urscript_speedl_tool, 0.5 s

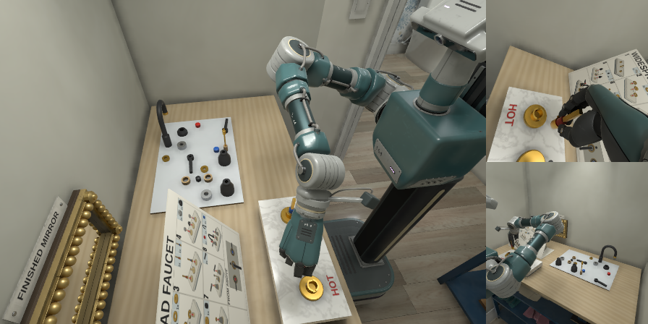R 122 570 211, 0 100 1, -32 1 -95, 6, tips 15 35 124, 24 59 126, 6 53 124, -10 42 58, -22 41 53. Base. Camera 717, -2 74 68, 100 2 0

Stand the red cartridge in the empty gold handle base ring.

speedl(in_tool([0.029, 0.021, 0.017, 0.00, 0.00, 0.00]), a=5)
rq_move(255)
set_thumb([0.000, 0.000, 0.000])
set_index([0.000, 0.000, 0.000])
set_middle([0.000, 0.000, 0.000])
set_ring([0.000, 0.000, 0.000])
set_little([0.000, 0.000, 0.000])
set_base([0.000, 0.000, 0.000])
